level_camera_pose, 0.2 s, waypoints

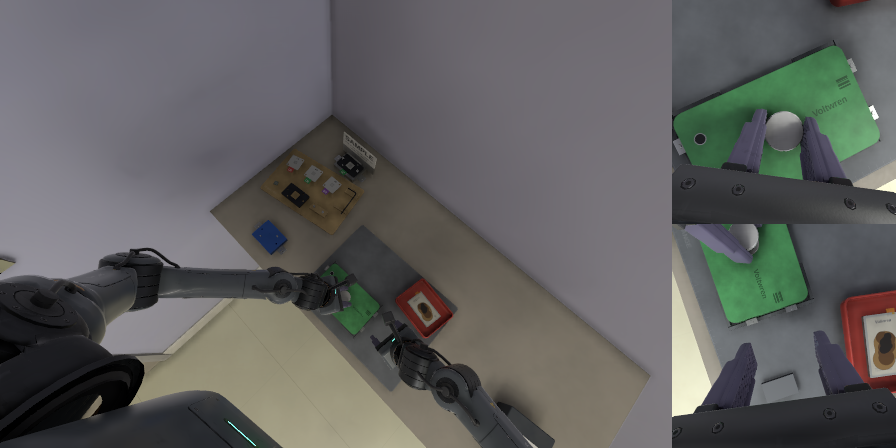R 133 895 35, -17 92 35, 79 -8 60, 60. L 24 946 137, 44 89 8, 19 0 -98, 37. Base. Camera 984, 0 93 36, 100 0 0
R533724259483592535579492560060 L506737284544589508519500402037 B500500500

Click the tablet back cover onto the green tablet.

L506736284544589508519499402026
